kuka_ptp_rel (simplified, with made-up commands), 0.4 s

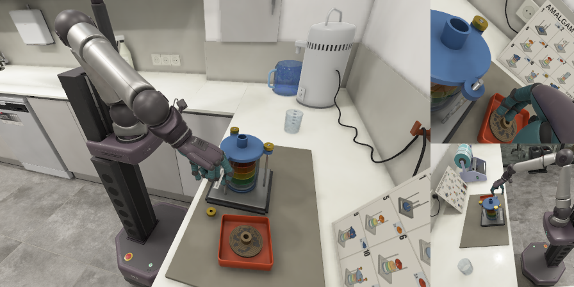R joints 68 24 39 94 16 38 -52, 523 -240 163, 3 1 -100, 99 11 3, 56, tips 15 11 124, 23 82 125, 6 82 125, -10 40 66, -22 39 60. Torso joints 726. Base. Camera 689 -626 567, -29 76 -57, 94 33 -5

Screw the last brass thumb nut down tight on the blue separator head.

PTP_REL {A1 0.05, A2 8.69, A3 -0.23, A4 4.37, A5 -0.41, A6 -9.80, A7 -6.82}
GRIP(56.3)
